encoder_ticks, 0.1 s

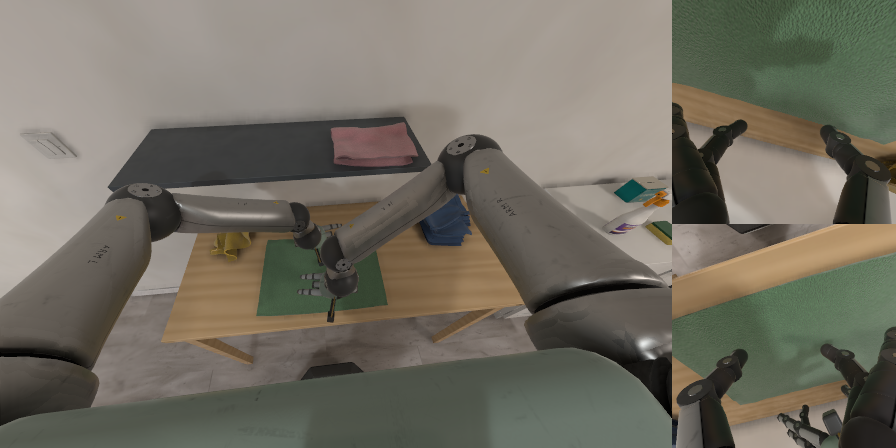R joints 87 9 -126 114 -57 -35 112, 407 -28 71, 29 6 -95, 18 98 11, 83, tips 0 -51 145, 23 103 129, 0 50 147, -23 101 131. L joints 78 13 -116 85 -46 -37 76, 608 21 62, 52 -5 -85, -14 98 -15, 83, tips 0 51 145, 23 -103 129, 0 -50 147, -23 -102 129. Torso joints 826. Base. Head -6 52. Camera 131 -8 765, 61 -6 -79, -10 -99 0
3037,2154,617,3347,1396,1655,3322,83,0,-51,145,23,103,129,0,50,147,-23,101,131,2939,2196,732,3015,1529,1623,2918,83,0,51,145,23,-103,129,0,-50,147,-23,-102,129,826,0,0,2048,1980,2640

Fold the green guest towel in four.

3028,2090,608,3329,1360,1640,3320,84,0,-52,145,23,103,129,0,49,147,-23,103,129,2951,2153,705,2998,1511,1617,2890,84,0,52,145,23,-103,129,0,-49,146,-23,-102,129,826,0,0,2048,1981,2639
